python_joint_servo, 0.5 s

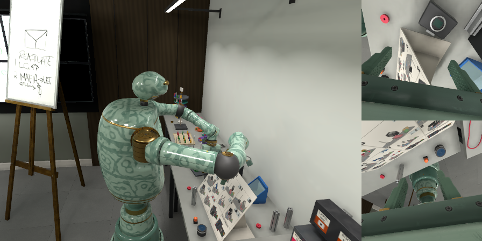R joints 96 38 -97 101 137 -105 -70, 422 -155 278, -24 6 -97, -26 -97 0, 57. L joints 81 41 -95 97 109 -79 -9, 467 154 173, -3 -23 -97, 100 5 -4, 110. Torso joints 381. Base. Camera 29 -1045 919, 18 92 -35, 98 -17 4
right.servo_j([1.675, 0.657, -1.691, 1.755, 2.392, -1.838, -1.223])
right.gripper.move(0.057)
left.servo_j([1.408, 0.710, -1.655, 1.685, 1.899, -1.386, -0.158])
left.gripper.move(0.110)
torso.move(0.381)
base.move(0.000, 0.000, 0.000)

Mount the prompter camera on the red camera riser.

left.servo_j([1.203, 0.628, -1.589, 1.370, 1.859, -1.288, -0.740])
base.move(0.000, 0.000, -0.001)
